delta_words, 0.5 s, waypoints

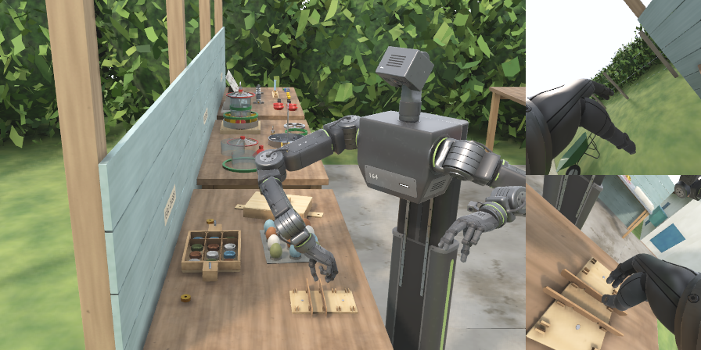R 176 799 1445, 0 100 1, 100 0 -1, 19, tips 12 23 105, 20 55 106, 5 55 105, -8 34 55, -18 33 50. L 436 561 1137, -47 82 -33, 66 57 48, 81, tips 13 11 103, 20 -89 104, 5 -90 105, -8 -34 56, -18 -32 50. Base. Camera 882, 0 32 95, 100 0 0

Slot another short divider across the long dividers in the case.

R right 5 down 16 near 4 ccw 1 open 1t500500500i500499500m500500500r500500500l501500500 L away 1 tipaway 0t500500500i500500500m500500500r500500500l501500500 B500500500
